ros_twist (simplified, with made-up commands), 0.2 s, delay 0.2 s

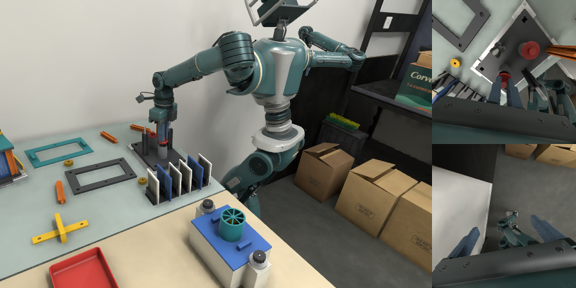R 101 -469 217, 0 0 -100, -98 -18 0, 110. L 168 478 104, -1 1 -100, 26 -97 -1, 12. Base. Camera -506 1112 613, 50 -72 -49, -78 -61 11

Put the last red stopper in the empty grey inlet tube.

right_twist: {linear: {x: 0.000, y: 0.000, z: 0.000}, angular: {x: 0.00, y: 0.00, z: 0.00}}
right_gripper: {position: 0.110}
left_twist: {linear: {x: 0.003, y: 0.001, z: -0.008}, angular: {x: -0.01, y: -0.02, z: 0.00}}
left_gripper: {position: 0.000}
cmd_vel: {linear: {x: 0.000, y: 0.000}, angular: {z: 0.00}}
